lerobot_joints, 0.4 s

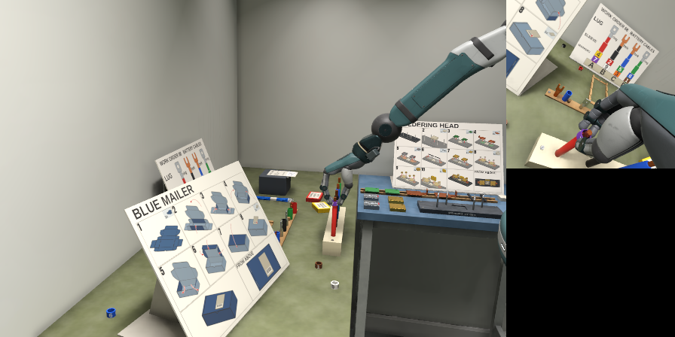R joints -3 12 124 7 9, 558 44 966, 1 10 -100, 100 -8 0, 10, tips 15 34 124, 24 59 125, 6 59 125. Torso joints 592. Base. Camera 303 1157 1339, 40 -88 -25, -91 -41 0
{"j1.pos": -2.7, "j2.pos": 12.2, "j3.pos": 123.6, "j4.pos": 6.7, "j5.pos": 9.1, "grip.pos": 11, "thumb_x.pos": 14.8, "thumb_y.pos": 34.0, "thumb_z.pos": 123.9, "index_x.pos": 23.8, "index_y.pos": 59.0, "index_z.pos": 125.4, "middle_x.pos": 6.2, "middle_y.pos": 59.4, "middle_z.pos": 125.2, "t1.pos": 591.5, "forward.pos": 0.0, "left.pos": 0.0, "turn_left.pos": 0.0}

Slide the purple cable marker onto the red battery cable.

{"j1.pos": -3.0, "j2.pos": 19.7, "j3.pos": 126.0, "j4.pos": -3.9, "j5.pos": 7.1, "grip.pos": 0, "thumb_x.pos": 14.8, "thumb_y.pos": 39.5, "thumb_z.pos": 122.9, "index_x.pos": 23.3, "index_y.pos": 56.0, "index_z.pos": 124.9, "middle_x.pos": 6.2, "middle_y.pos": 56.9, "middle_z.pos": 124.7, "t1.pos": 591.6, "forward.pos": 0.0, "left.pos": 0.0, "turn_left.pos": 0.0}
